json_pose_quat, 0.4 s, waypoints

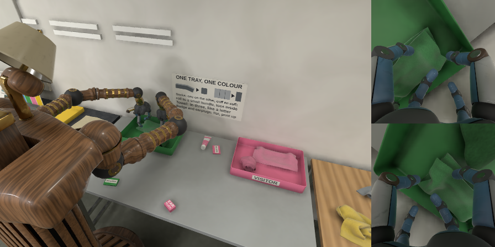R 897 -119 878, 22 -1 -98, 1 100 0, 39, tips 0 -55 179, 72 0 179, 0 4 167, -75 0 179. L 900 75 880, 22 0 -98, 1 100 1, 33, tips 0 55 179, 72 0 179, 0 2 166, -74 0 179. Base. Camera -354 -724 1908, 76 27 -60, 33 -94 -1
{"right": {"position": [0.897, -0.119, 0.878], "rotation": [0.108, 0.006, 0.994, -0.002], "gripper": 0.039, "thumb": [0.000, -0.055, 0.179], "index": [0.072, 0.000, 0.179], "middle": [0.000, 0.004, 0.167], "ring": [-0.075, 0.000, 0.179]}, "left": {"position": [0.900, 0.075, 0.880], "rotation": [0.110, 0.007, 0.994, 0.003], "gripper": 0.033, "thumb": [0.000, 0.055, 0.179], "index": [0.072, 0.000, 0.179], "middle": [0.000, 0.002, 0.166], "ring": [-0.074, 0.000, 0.179]}, "base": [0.000, 0.000, 0.000]}

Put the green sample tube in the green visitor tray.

{"right": {"position": [0.800, -0.154, 0.976], "rotation": [0.054, 0.007, 0.998, -0.001], "gripper": 0.038, "index": [0.073, 0.000, 0.179], "middle": [0.000, 0.003, 0.167]}, "left": {"position": [0.803, 0.113, 0.978], "rotation": [0.054, 0.006, 0.998, 0.002], "index": [0.073, 0.000, 0.179], "middle": [0.000, 0.003, 0.165], "ring": [-0.074, -0.001, 0.179]}}
